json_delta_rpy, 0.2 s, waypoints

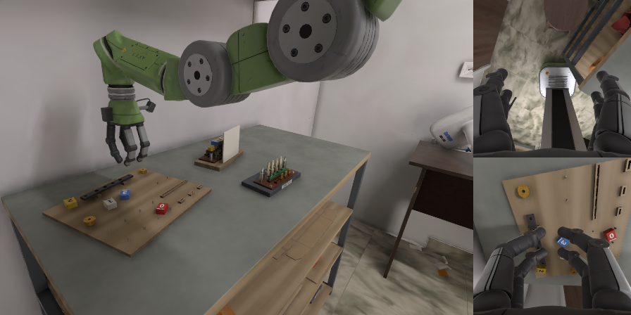R 550 -455 98, -1 1 -100, -92 40 2, 17, tips 18 -16 147, 18 16 147, -18 16 147, -18 -16 147. L 452 78 190, 0 0 -100, 0 -100 0, 126, tips 18 74 147, 18 -74 147, -18 -74 147, -18 74 147. Base. Camera 190 102 357, 13 -92 -37, -99 -16 6

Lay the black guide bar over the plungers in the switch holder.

{"right": {"position": {"x": 44.8, "y": 21.9, "z": -31.4}, "rotation": {"roll": -0.8, "pitch": -0.6, "yaw": 6.5}, "thumb": {"thumb_x": 0.0, "thumb_y": -0.1, "thumb_z": 0.0}, "index": {"index_x": 0.0, "index_y": 0.4, "index_z": 0.0}, "middle": {"middle_x": 0.0, "middle_y": -0.4, "middle_z": 0.1}, "ring": {"ring_x": 0.0, "ring_y": 0.3, "ring_z": 0.1}}, "left": {"position": {"x": 0.1, "y": -0.1, "z": 0.0}, "rotation": {"roll": -0.1, "pitch": 0.0, "yaw": 0.0}}, "base": {"forward": 0.1, "left": 0.0, "turn_left": 0.0}}
